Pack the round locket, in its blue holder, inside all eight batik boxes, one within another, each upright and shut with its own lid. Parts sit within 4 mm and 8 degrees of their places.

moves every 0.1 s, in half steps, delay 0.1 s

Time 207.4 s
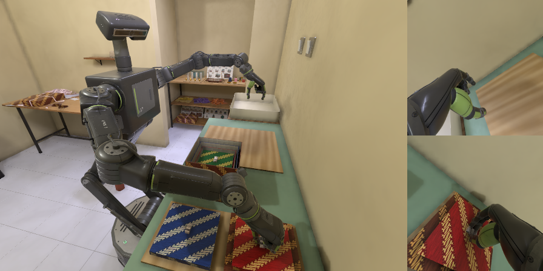C529 R544631330500600501597500478012t515531625i524558626m506558626r490540566l479539560e445568341 L575577508500600500403500525043t515493625i515414626m506456575r490460566l479461560e490533561

Rt502518494i498491497m500494496l501500497
Rr500500497
Rr500500497l501501498
Rl501500498
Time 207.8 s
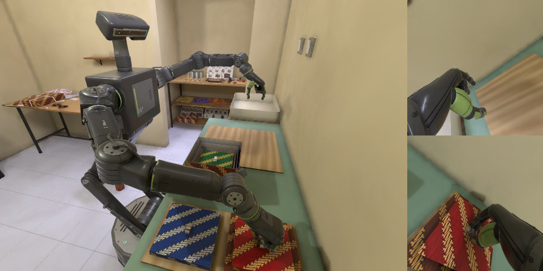C529 R544631330500600501597500478009t515533624i523557626m506557625r490540562l479540556e445568341 L574577508500600500403500525043t515493625i515414626m506456575r490460566l479461560e490533561

Rr500500497l500500498
Rl501498499
Ri499494498
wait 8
R498486501
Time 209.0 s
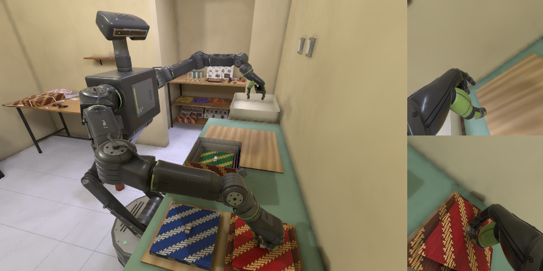C529 R544631330500600501597500478009t515533624i524557626m506558625r491540559l480538554e445568341 L574577508500600500403500525043t515493625i515414626m506456575r490460566l479461560e490533561

R498472501
R497450502
R494430506l499500500
R488416522
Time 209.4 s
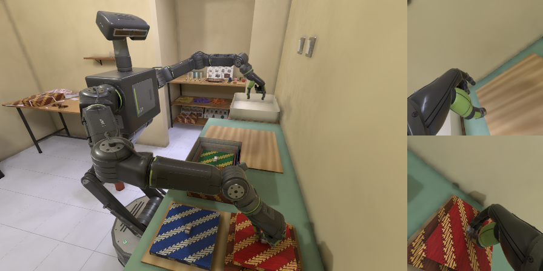C529 R544624331500600501597500478009t515534624i524558626m506558625r491540559l480538554e444565340 L575577508500600501403500525043t515493625i515414626m506456575r490460566l479461560e490533561

R481410538
R478408544
R479406546497500499500l501500500
R480410548
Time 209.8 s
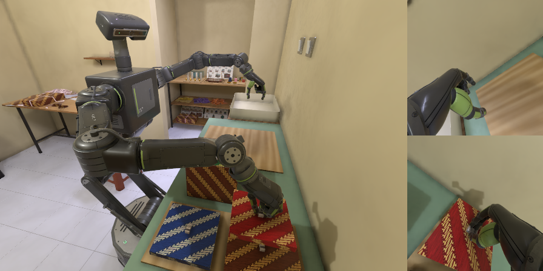C529 R540604338500600500597500478009t515534624i524558626m506558625r490540559l478538554e440557336 L574577508500600500403500525043t515493625i515414626m506456575r490460566l479461560e490533561

R479420549
R473440562500500500500
R466458578
R460468587497500499500
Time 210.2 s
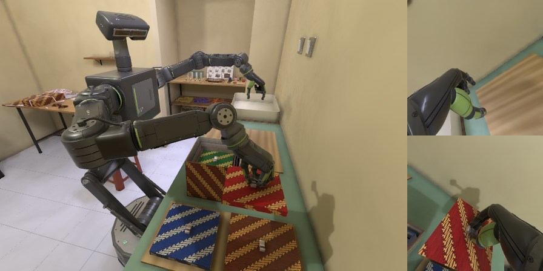C529 R535589351501600499597499478009t515534624i524558626m506558625r491540559l479538554e437551335 L575577508500600500403500525043t515493625i515414626m506456575r490460566l479461560e490533561

R459472592
R460474594
R460472594499500498500
R460472594
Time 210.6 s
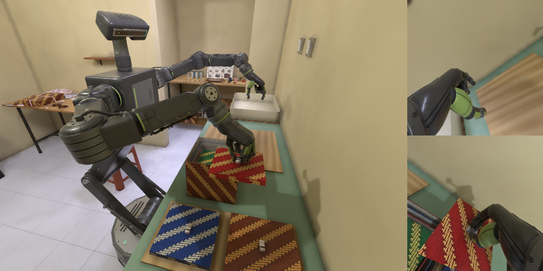C529 R527583371502600497597497477009t515534624i524558626m506558625r491540559l479538554e438548335 L574577508500600500403500525043t515493625i515414626m506456575r490460566l479461560e490533561

R460474594497498499500
R460474591e537476524
R461480588e539476528
R463498580497500499500e539486528
